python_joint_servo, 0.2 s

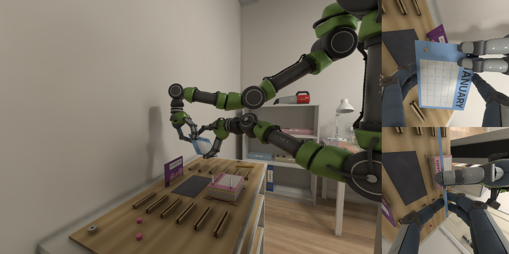R joints -21 53 50 10 -102 -150, 604 64 219, -68 21 -71, -73 -2 69, 2, tips 0 -10 145, 12 10 147, -12 10 146. L joints -30 -9 117 -38 -26 -162, 569 34 188, 77 0 -64, 59 -40 70, 99, tips 0 58 146, 12 -59 147, -12 -59 147. Torso joints 644. Base. Camera 242 731 357, 48 -87 -11, -88 -48 -3
right.servo_j([-0.365, 0.922, 0.870, 0.183, -1.773, -2.616])
right.gripper.move(0.002)
right.move_thumb(0.000, -0.010, 0.145)
right.move_index(0.012, 0.010, 0.147)
right.move_middle(-0.012, 0.010, 0.146)
left.servo_j([-0.527, -0.154, 2.049, -0.658, -0.448, -2.834])
left.gripper.move(0.099)
left.move_thumb(0.000, 0.058, 0.146)
left.move_index(0.012, -0.059, 0.147)
left.move_middle(-0.012, -0.059, 0.147)
torso.move(0.644)
base.move(0.000, 0.000, 0.000)

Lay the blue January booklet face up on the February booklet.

right.servo_j([-0.348, 0.936, 0.917, 0.168, -1.758, -2.631])
right.gripper.move(0.009)
right.move_thumb(0.000, -0.014, 0.145)
right.move_index(0.012, 0.014, 0.147)
right.move_middle(-0.012, 0.014, 0.146)
left.servo_j([-0.530, -0.156, 2.059, -0.647, -0.476, -2.840])
left.gripper.move(0.085)
left.move_thumb(0.000, 0.040, 0.147)
left.move_index(0.012, -0.045, 0.149)
left.move_middle(-0.012, -0.044, 0.148)
